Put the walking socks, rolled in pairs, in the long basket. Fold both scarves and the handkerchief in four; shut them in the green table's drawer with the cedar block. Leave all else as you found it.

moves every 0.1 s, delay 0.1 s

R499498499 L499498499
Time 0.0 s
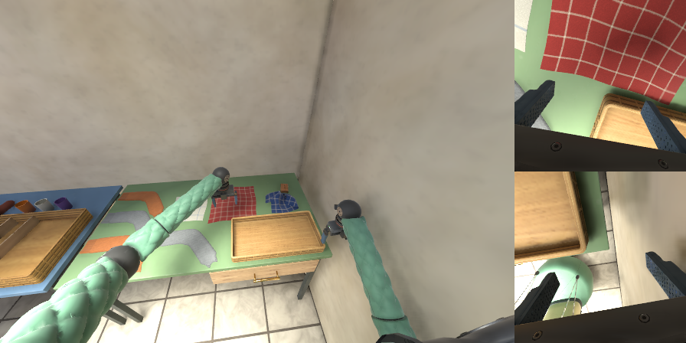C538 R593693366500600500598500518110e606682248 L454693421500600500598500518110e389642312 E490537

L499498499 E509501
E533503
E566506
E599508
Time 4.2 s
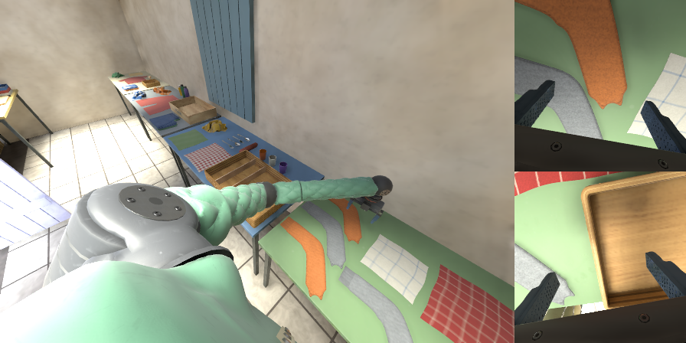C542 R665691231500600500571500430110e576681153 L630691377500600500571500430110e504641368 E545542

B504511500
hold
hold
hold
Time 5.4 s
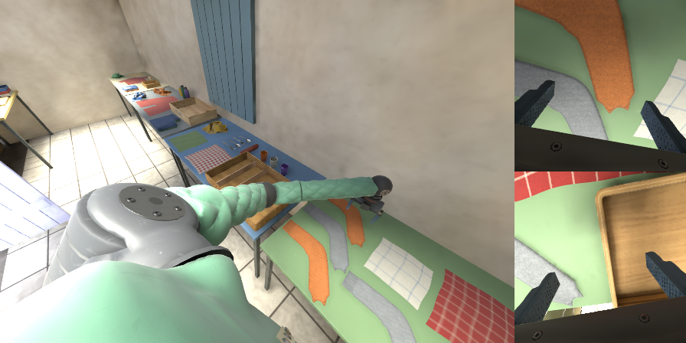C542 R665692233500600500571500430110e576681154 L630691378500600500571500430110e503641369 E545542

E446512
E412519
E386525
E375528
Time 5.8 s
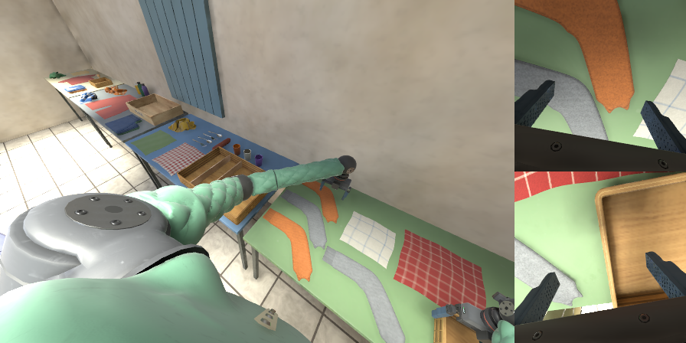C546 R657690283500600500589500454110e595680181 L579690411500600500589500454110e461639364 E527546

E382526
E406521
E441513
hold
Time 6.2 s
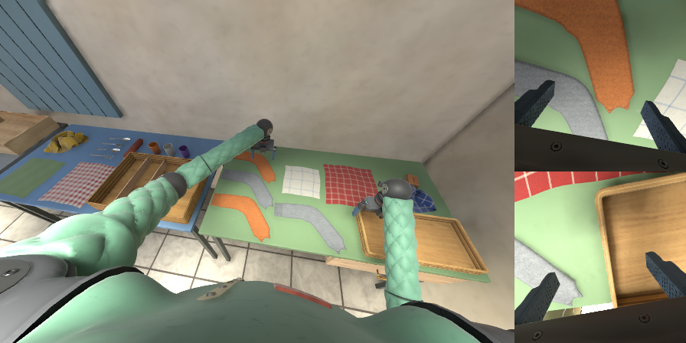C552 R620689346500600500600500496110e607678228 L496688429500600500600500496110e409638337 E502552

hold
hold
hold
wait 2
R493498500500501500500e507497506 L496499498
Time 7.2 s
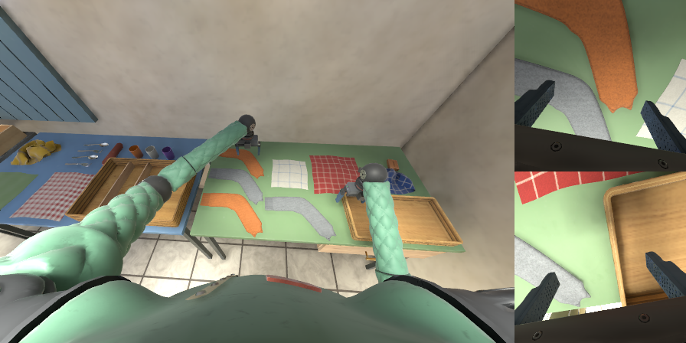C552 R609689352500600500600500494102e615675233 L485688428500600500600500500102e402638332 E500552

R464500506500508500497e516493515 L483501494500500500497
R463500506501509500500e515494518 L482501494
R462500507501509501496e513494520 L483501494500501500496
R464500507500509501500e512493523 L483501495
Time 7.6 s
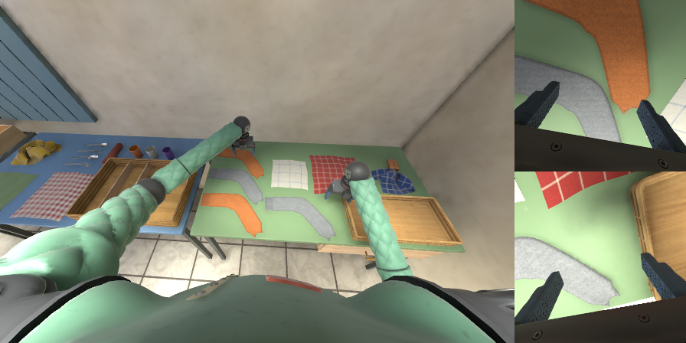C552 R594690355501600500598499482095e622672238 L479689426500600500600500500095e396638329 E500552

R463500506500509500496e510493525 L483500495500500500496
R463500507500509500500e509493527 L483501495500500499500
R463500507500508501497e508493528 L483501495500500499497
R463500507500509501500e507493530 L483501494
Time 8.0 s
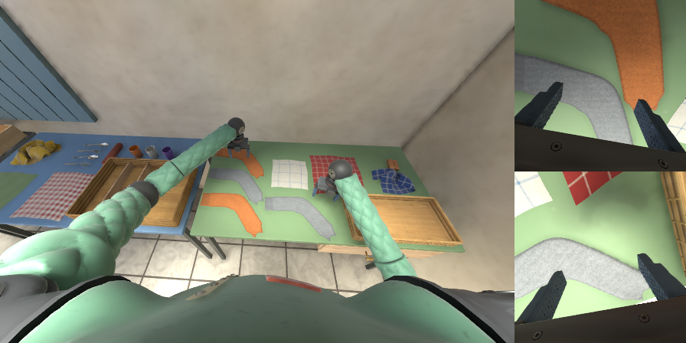C552 R579691358500600500595499469088e627668247 L472690424500600500600500499088e390639326 E500552

R463500506501509500496e505494531 L483501494500501500496
R463500507501509500500e503493533 L482500494
R462500507500509501497e501492534 L483500495500500500497
R463500507500509501500e499493535 L483500495
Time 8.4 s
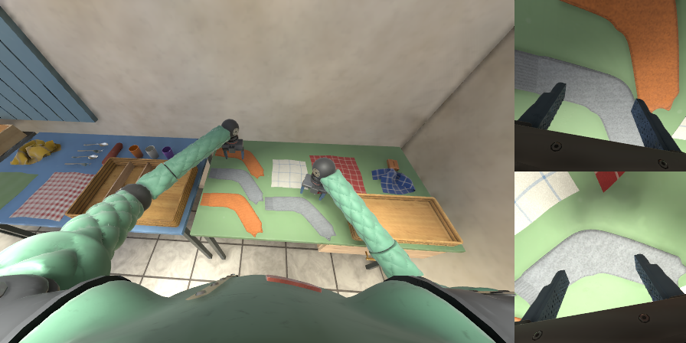C552 R563691361501600500590499456081e629665259 L465691422500600500600500499081e385638323 E500552

R464500506500508500496e489500530 L483501495500500500496
R463500506500508500500e475509524 L483501494
R462500506500509501497e465513518 L483500494500501500497
R463501506500509501500 L483501494
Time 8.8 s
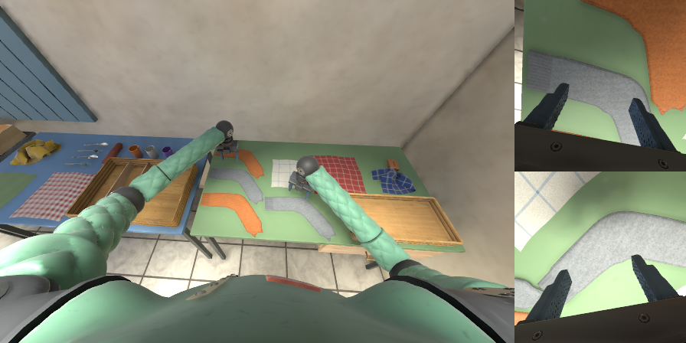C552 R548692364501600500584499445074e621667268 L458691420500600500600500499074e380638319 E500552

R463500507501509500496 L483501494500500500496
R465500507501509500500 L484501495
R464501507500509500496 L484500495500500500496
R464501507500509500500 L485500495
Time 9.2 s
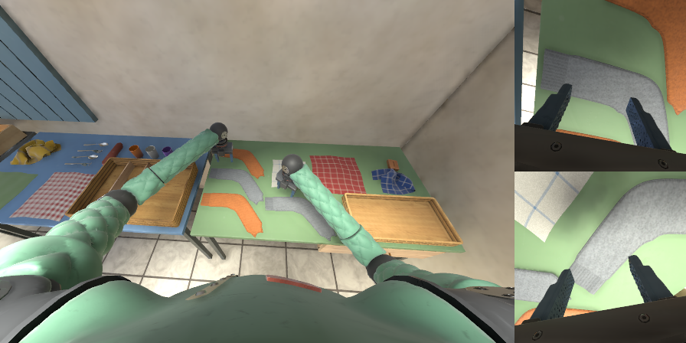C552 R533693367500600500575500434066e606673273 L451693418500600500600500498066e375638316 E500552

R464500507500509500497 L483501495500501500497
R465500506500508500500 L483501494
R464501506500508500496 L484501494501500500496
R464501507501509500500e465504515 L485500494
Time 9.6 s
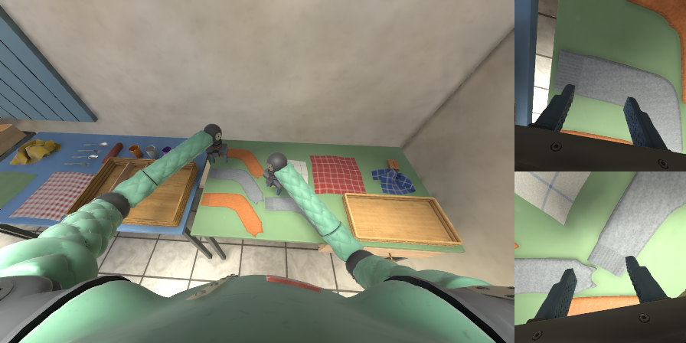C552 R517694370500600499566499425059e591676277 L444694416500600500600500497059e370637312 E500552

R465500507501509500497e466502515 L485500495500500500497
R468500506501508500500e468501512 L487500495
R472501505500507501500e469501510 L488500496
R479500504500506501500e476500509 L491500496
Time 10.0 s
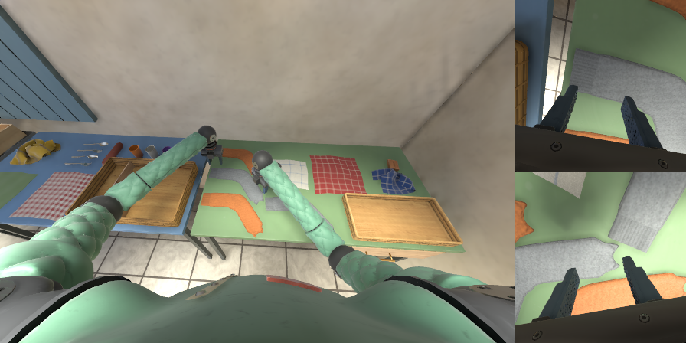C552 R503694374501600500556500417056e578677281 L438695415501600500600499497056e367636309 E500552

R486499502500504500500 L494499497
R492498501 L497498498
hold
hold
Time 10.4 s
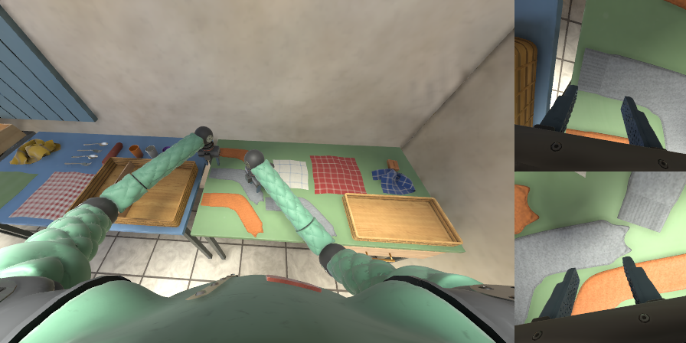C552 R497695375500600499552499415056e574677282 L435695414501600500600499497056e366636308 E500552

R501499499
hold
hold
R501498498 L501498498
R501497498 L501497498
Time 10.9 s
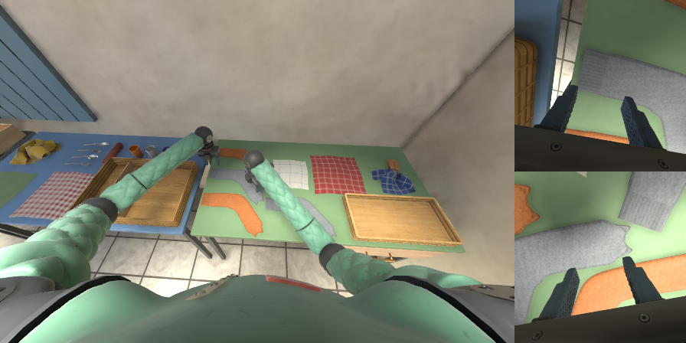C552 R497695375500600500552499415056e574677282 L435695414501600500600499497056e365636308 E500552

L501497498
hold
hold
L501498499
R501501499 L501500499500501501500
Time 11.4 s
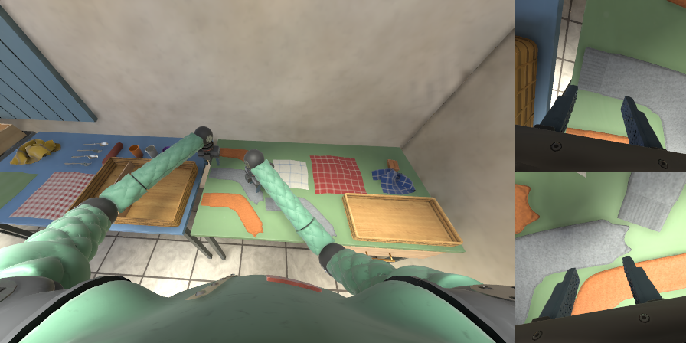C552 R497694375500600500552499415056e574677282 L435694414501600500600499497056e365636308 E500552

R502506498 L502505499
R502512498501501500500 L502511499
R502517499 L503517499
R502522499 L503521500500501500500
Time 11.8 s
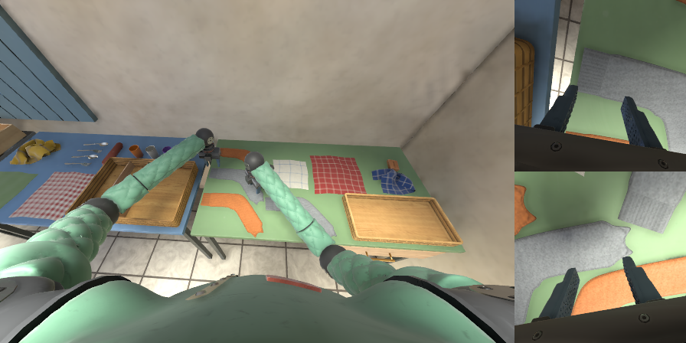C552 R497699375500600500551500414056e575678280 L436700414500600500600500497056e367638308 E500552

R502525498 L503524500501502500500
R503525498 L503525500
R502523499 L503523499500501500500
R502519499 L502518499
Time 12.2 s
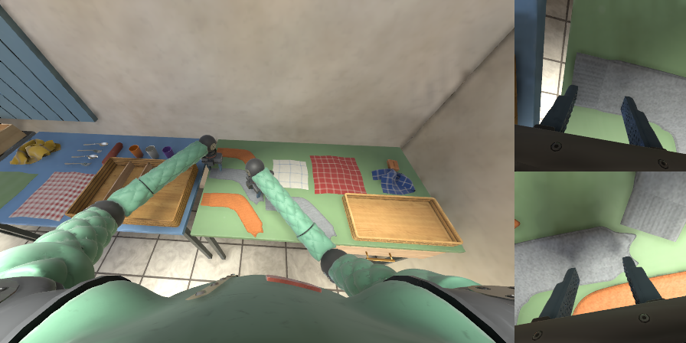C552 R498710374500600500551500414056e575679277 L437710414500600500600500495056e370641307 E500552

R502514498e501499502 L502514499
R501508499 L502507500
R501503499
R500500499500500501500 L501499499
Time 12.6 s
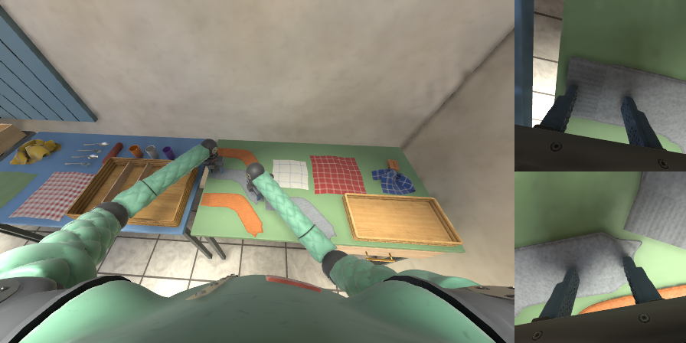C552 R498715374500600500551500414056e576679276 L437715414500600500600500494056e372642307 E500552

R501498499
hold
hold
hold
R500500499 L500499499
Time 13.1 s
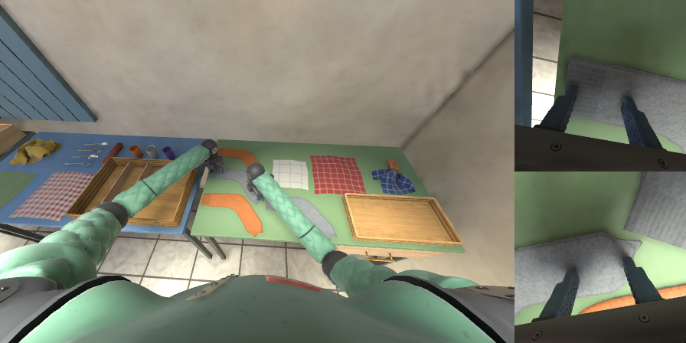C552 R498715374500600500551500414056e576679276 L437715414500600500600500494056e372642307 E500552

R500501499 L501500499
R501502499 L501501499
R501502499 L501502499
R501501499 L500502499
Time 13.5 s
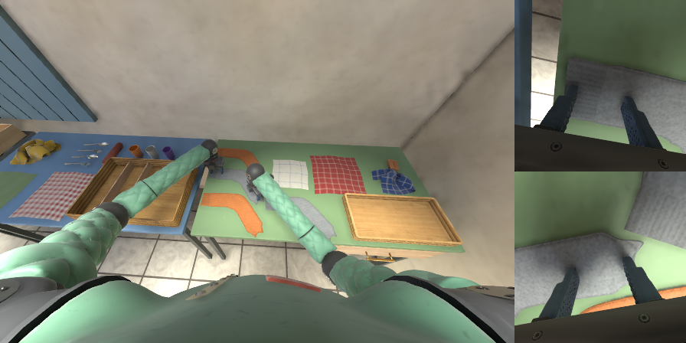C552 R498716374500600500551500414056e576679276 L437716414500600500600500494056e372642307 E500552

R501501499500500500497 L501501499
R501502499500500500496 L501501499500501500497
R501502499500500500509 L501501499
L501501499
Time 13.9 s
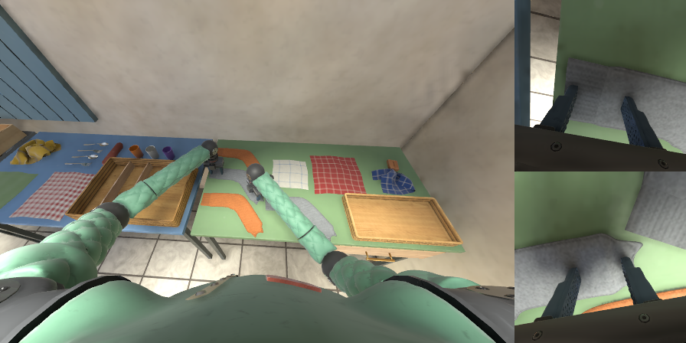C552 R498717375500600500551500414052e576679276 L437717414500600500600500494055e372643308 E500552

R501502499 L501501499500500500490
hold
L501501499500500500509
hold
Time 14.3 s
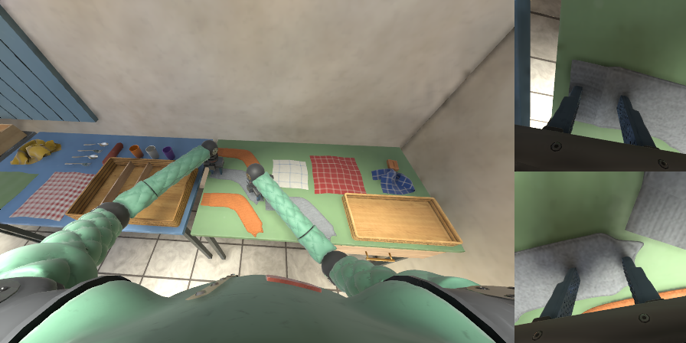C552 R498717375500600500551500414055e576679276 L437717415500600500600500494046e372643308 E500552

hold
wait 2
R501502500500500500493 L502501499501500500494
R500502501 L503501499
R499502502500500500490 L505501499500500500490
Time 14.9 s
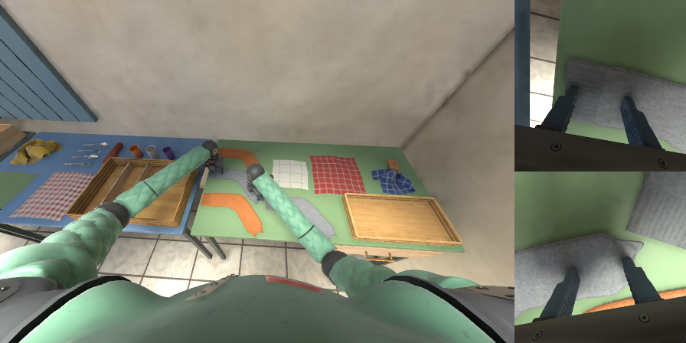C552 R498717375500600500552500414048e575679277 L437717415500600501600500494054e372643308 E500552

R499501502500500500493 L506501499500500500490
R499501502500500500490 L506501498500500500490
R499501503 L506501498
R499501503500500500492 L505501498500500500493
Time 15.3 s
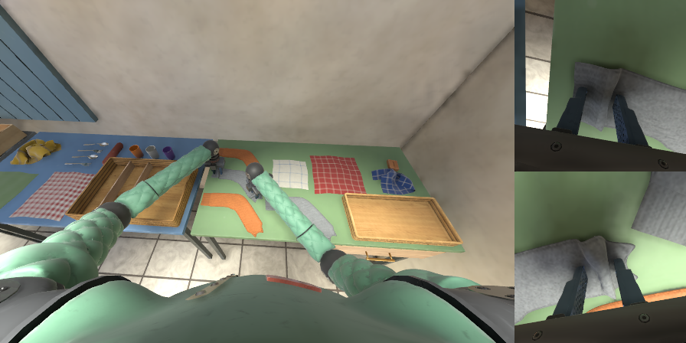C552 R497717377500600500552500414035e574679278 L439717415500600500600500494034e373643308 E500552

R499501503 L506501498
R499501502500500500493 L506501498500500500493
R499501503 L506501498
R499501503500500500493 L506501498500500500493
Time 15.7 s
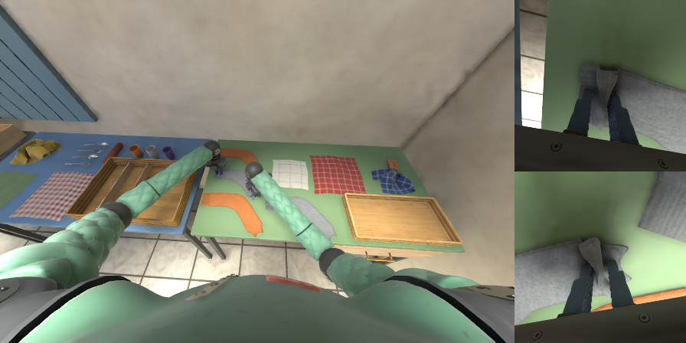C552 R496717378500600500552500414020e573679279 L441717415500600500600500494021e374644308 E500552

R499501503 L506501498
R499501502500500500495 L505501498500500500494
L504501499
R500501500
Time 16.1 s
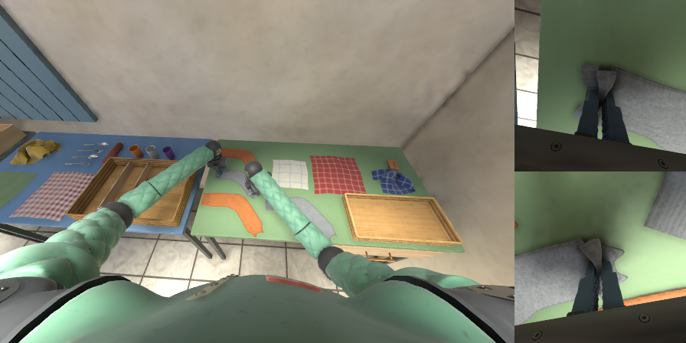C552 R495717379500600500552500414007e573678280 L442717414500600500600500494007e375644309 E500552

hold
R500501499500500500495 L502501498500501500495
hold
R501502499
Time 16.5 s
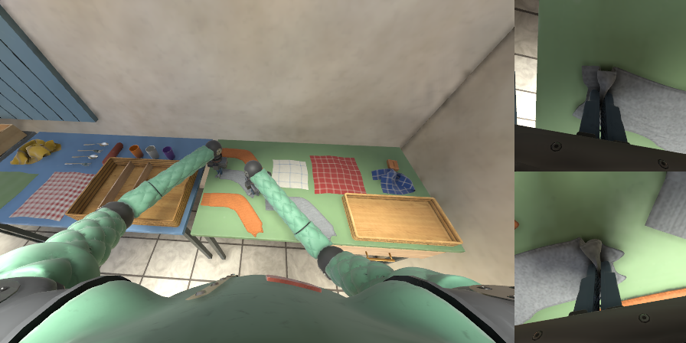C552 R495717379500600500552500414004e572678280 L442717414500600500600500494004e375644309 E500552

R501501499
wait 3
R501502499
L501502499
hold
hold
R501495501 L501495501
R501488503 L501488503
R501479505 L502479505
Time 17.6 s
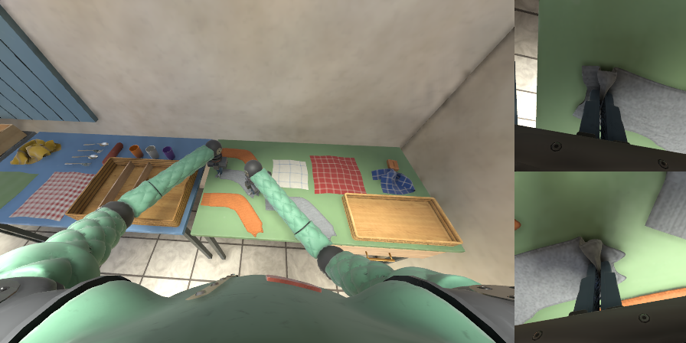C552 R495715380500600500552500414004e572678281 L442715415500600500600500493004e375643309 E500552

R502472505 L502472504
R503468504 L503468503
R504467502 L504467502
R505471501 L505470501
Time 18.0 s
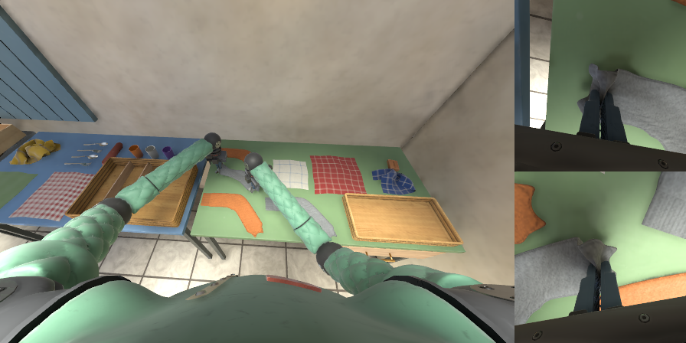C552 R496703382500600500552500414004e572677284 L443703417500600500600500493004e373640311 E500552

R506476499e502496511 L506474499
R510480495e506497507 L510479494500499500500
R515480490e509499502 L514480489
R519481484e513500496 L519481484
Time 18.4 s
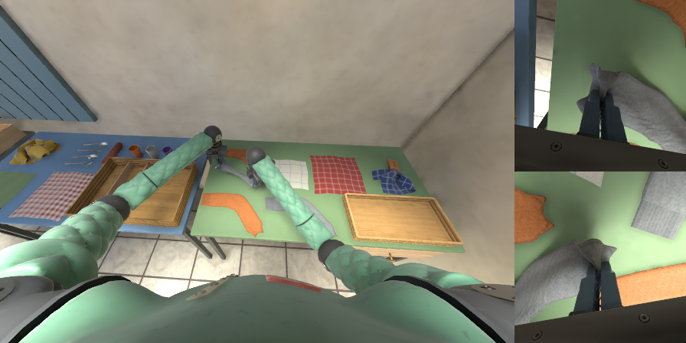C552 R500693380500600500552500414004e575676284 L447693415500600501600500494004e373639312 E500552

R524483480500499500500e517501492 L523482479499499500500
R528485477 L527485476
R528488477e523500489 L528488476
R529491478e529497491 L529491477500499500500
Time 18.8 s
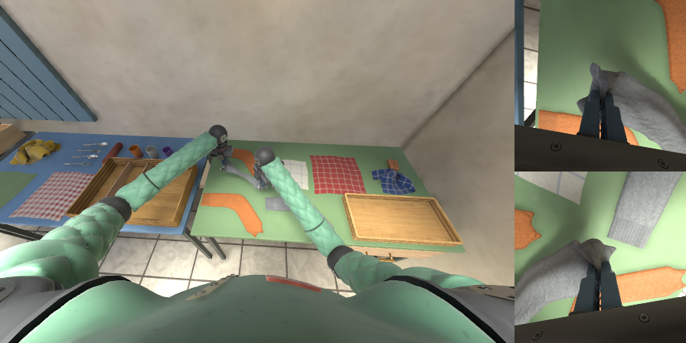C552 R511687371500600501552501415004e584677278 L457687406500600500600500495004e374641311 E500552

R529494481e533495494 L528494480
R527497484500499500500e540490500 L526497482
R527499485e549484505 L526498483
R527499486e552479508 L526498485500499500500
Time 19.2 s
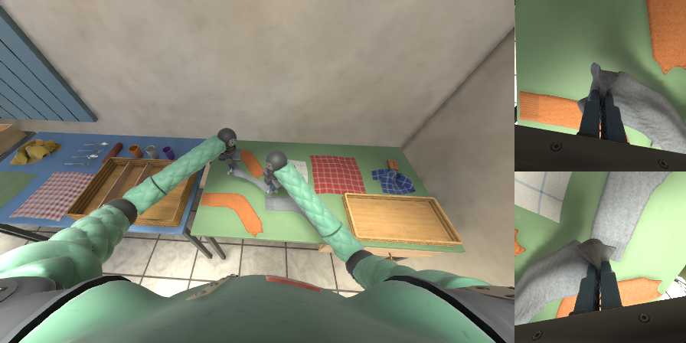C552 R522686364500600501553501415004e602673276 L468686398500600500600500496004e378644311 E500552

R527499486499499500500e554476508 L526499484
R527499485e554472508 L526499484
R527499485e552470507 L526499484500499500500
R528499486e547472503 L527498485
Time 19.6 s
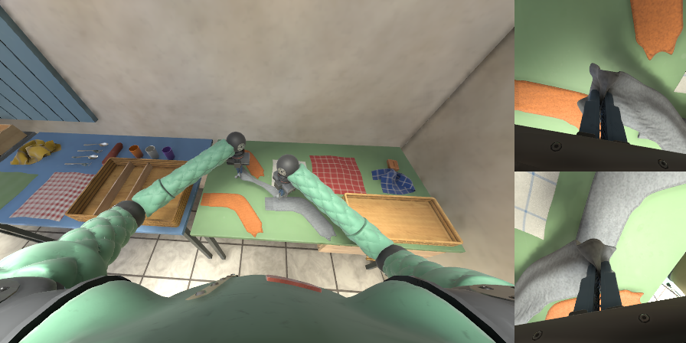C552 R533686358500600500554500416004e625662278 L479686392500600500600500497004e383648311 E500552

R528498486500499501500e537479495 L527499485
R528499486e528486487 L527499486
R528499486 L526499486500499500500
R528499487 L528498486
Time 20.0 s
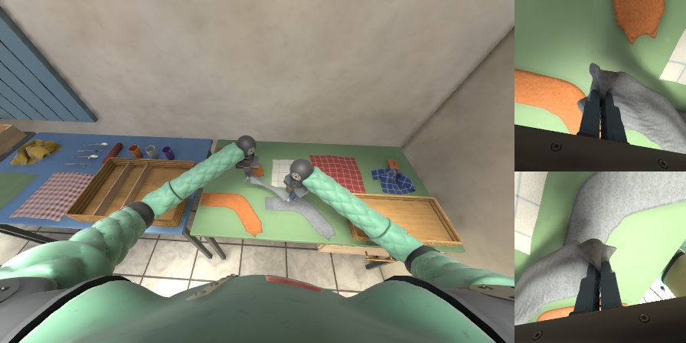C552 R545686353499600500555501416004e640654272 L491686386500600500600500498004e391651312 E500552

R528499487500499499500 L527498486e520504506
R529499489 L528499486
R528499489 L527499487500499500500
R528498489 L528499488
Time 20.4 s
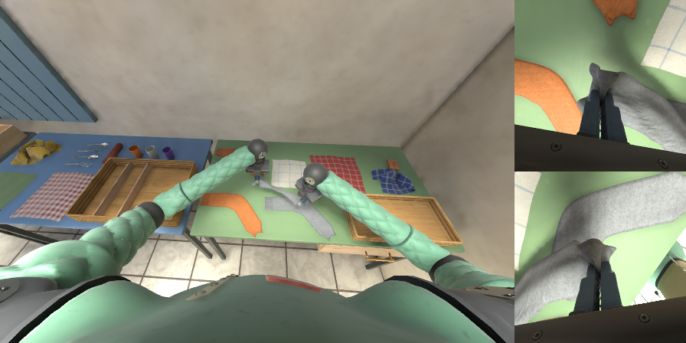C552 R558686348500600500555500417004e650648264 L503686381500600500600500499004e399654314 E500552

R529498488500499500500 L528499488
R530499489 L529499488
R531499489 L530499488
R531499490 L530499489500499500500
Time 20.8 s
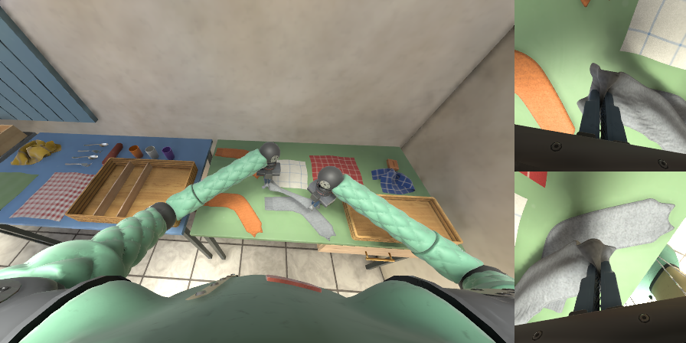C552 R571686344500600500556500417004e661639256 L516686376500600500600500499004e409656315 E500552

R531499491500499500500e523475487 L530499489
R529499492e522474488 L528499490
R526498493 L526498492500499499500
R520499494 L520498494
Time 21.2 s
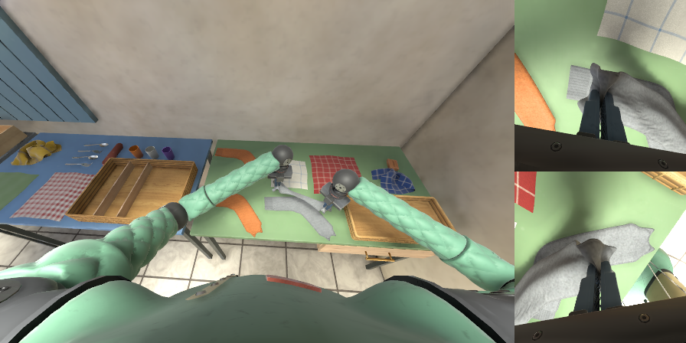C552 R583686341499600500557501418004e670628249 L528686373500600500600500501004e419658316 E500552

R514498496 L512499495
R507498497 L506499497
Le505497506
R499499499
